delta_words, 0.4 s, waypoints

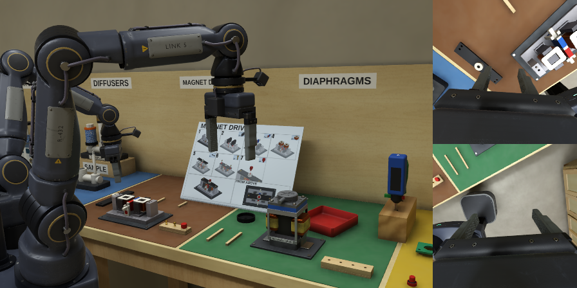R 22 189 868, 0 100 0, 62 0 -78, 110. L -361 390 1428, 7 100 4, 15 3 -99, 53. Base. Camera 499, -1 20 98, 100 4 0

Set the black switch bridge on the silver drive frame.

R right 0 tipaway 0 L left 32 down 12 away 68 tipnear 1 cw 36 tipleft 4 close 3 B500500500
